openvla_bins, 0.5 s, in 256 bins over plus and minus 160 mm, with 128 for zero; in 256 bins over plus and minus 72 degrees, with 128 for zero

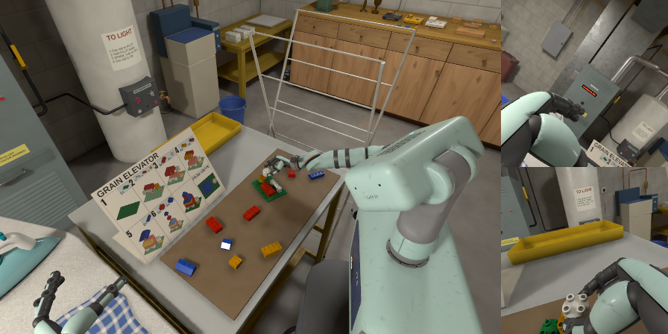R 70 17 1207, -77 61 19, -34 -64 69, 16, tips 13 19 104, 13 57 105, 5 38 53. L -234 165 413, 7 -57 82, 100 1 -8, 81, tips 13 10 103, 18 -89 104, 3 -89 105. Base. Camera 893, -1 -74 -68

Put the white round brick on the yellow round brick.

116 134 128 128 127 127 3 128 128 128 128 128 128 128 128 128 128 128 128 128 128 128 255 128 128 128 128 128 128 128 128 128 128 128 128
